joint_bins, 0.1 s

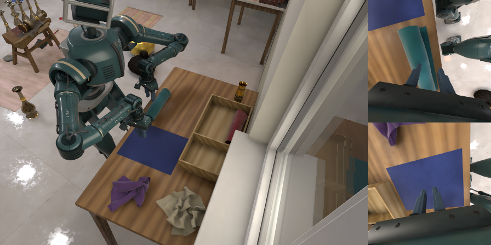R joints 79 55 -87 132 74 -88 -13, 356 -186 119, 14 0 -99, -99 0 -14, 16. L joints 71 37 -94 142 63 -94 171, 252 102 77, 10 -1 -100, -90 42 -9, 40. Torso joints 368. Base. Camera 772 -831 1102, -20 62 -76, 92 38 6

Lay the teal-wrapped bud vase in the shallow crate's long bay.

128 128 128 128 128 128 128 37 129 127 129 127 131 127 128 172 128 128 128 128
